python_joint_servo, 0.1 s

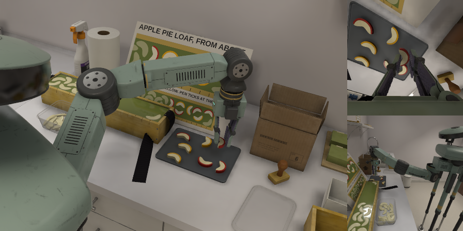R joints -42 108 85 79 74 98 -85, 801 9 65, 0 0 -100, 72 -69 0, 20. Torso joints 619. Base. Camera 48 -428 723, 63 53 -57, 68 -73 8
arm.servo_j([-0.736, 1.879, 1.482, 1.374, 1.283, 1.715, -1.476])
arm.gripper.move(0.020)
torso.move(0.619)
base.move(0.000, 0.000, 0.000)

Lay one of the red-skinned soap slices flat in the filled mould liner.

arm.servo_j([-0.735, 1.882, 1.481, 1.371, 1.281, 1.718, -1.475])
arm.gripper.move(0.015)
